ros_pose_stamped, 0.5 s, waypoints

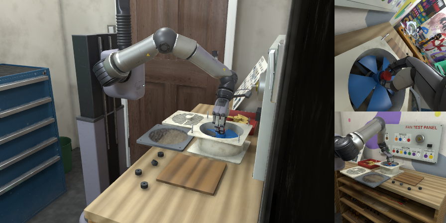R 531 -96 77, 0 0 -100, -6 -100 0, 22, tips 12 21 104, 20 56 105, 5 55 105, -9 37 47. Base. Camera 717 -1015 463, -39 86 -33, 91 41 0
pose: {position: {x: 0.5312, y: -0.0962, z: 0.0765}, orientation: {x: 1.000, y: -0.031, z: -0.001, w: 0.001}}
gripper: {position: 0.0220}
thumb: {thumb_x: 0.0124, thumb_y: 0.0210, thumb_z: 0.1042}
index: {index_x: 0.0196, index_y: 0.0557, index_z: 0.1053}
middle: {middle_x: 0.0046, middle_y: 0.0555, middle_z: 0.1049}
ring: {ring_x: -0.0086, ring_y: 0.0366, ring_z: 0.0469}
base: {forward: 0.0000, left: 0.0000, turn_left: 0.000}

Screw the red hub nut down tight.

pose: {position: {x: 0.5322, y: -0.0970, z: 0.0777}, orientation: {x: 0.900, y: 0.436, z: 0.001, w: 0.001}}
gripper: {position: 0.0344}
thumb: {thumb_x: 0.0125, thumb_y: 0.0149, thumb_z: 0.1045}
index: {index_x: 0.0196, index_y: 0.0620, index_z: 0.1054}
middle: {middle_x: 0.0046, middle_y: 0.0618, middle_z: 0.1050}
ring: {ring_x: -0.0086, ring_y: 0.0351, ring_z: 0.0504}
base: {forward: -0.0002, left: 0.0004, turn_left: 0.000}
